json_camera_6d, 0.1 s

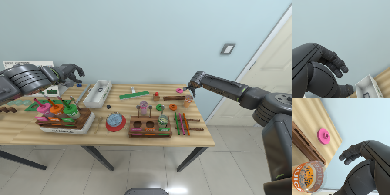R 332 -40 703, 37 68 64, 0 -69 73, 72, tips 13 -3 105, 20 82 105, 5 82 106, -8 34 55, -18 33 50. L -319 -96 475, 1 27 96, 1 96 -27, 20, tips 12 -23 105, 20 -56 105, 5 -56 105, -8 -34 56, -18 -33 50. Base. Head 0 43. Camera 602, 0 -73 -68
{"right": {"position": [0.332, -0.040, 0.703], "rotation": [-0.930, 0.266, 0.252, 0.001, -0.686, 0.727], "gripper": 0.072, "thumb": [0.013, -0.003, 0.105], "index": [0.020, 0.082, 0.105], "middle": [0.005, 0.082, 0.106], "ring": [-0.008, 0.034, 0.055], "little": [-0.018, 0.033, 0.050]}, "left": {"position": [-0.319, -0.096, 0.475], "rotation": [1.000, -0.009, -0.004, 0.007, 0.963, -0.271], "gripper": 0.020, "thumb": [0.012, -0.023, 0.105], "index": [0.020, -0.056, 0.105], "middle": [0.005, -0.056, 0.105], "ring": [-0.008, -0.034, 0.056], "little": [-0.018, -0.033, 0.050]}, "base": [0.000, 0.000, 0.000], "head": [0.002, 0.750]}

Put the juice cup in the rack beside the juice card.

{"right": {"position": [0.326, -0.018, 0.722], "rotation": [-0.930, 0.267, 0.252, 0.001, -0.686, 0.728], "gripper": 0.073, "thumb": [0.013, -0.004, 0.105], "index": [0.020, 0.082, 0.105], "middle": [0.005, 0.082, 0.106], "ring": [-0.008, 0.034, 0.055], "little": [-0.017, 0.033, 0.050]}, "left": {"position": [-0.319, -0.096, 0.475], "rotation": [1.000, -0.009, -0.004, 0.007, 0.963, -0.271], "gripper": 0.021, "thumb": [0.012, -0.023, 0.105], "index": [0.020, -0.056, 0.105], "middle": [0.005, -0.056, 0.105], "ring": [-0.008, -0.034, 0.056], "little": [-0.017, -0.032, 0.049]}, "base": [0.000, 0.000, 0.000], "head": [0.003, 0.750]}
